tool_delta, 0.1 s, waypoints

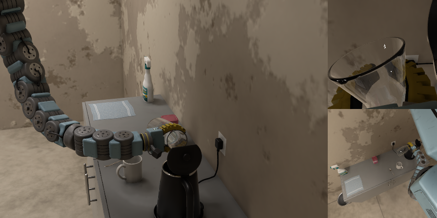R 76 646 1225, 95 1 32, 6 98 -21, 21. Base. Camera 929, 0 40 91, 100 0 0

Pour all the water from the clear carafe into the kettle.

R502498501499500508491 B500500500
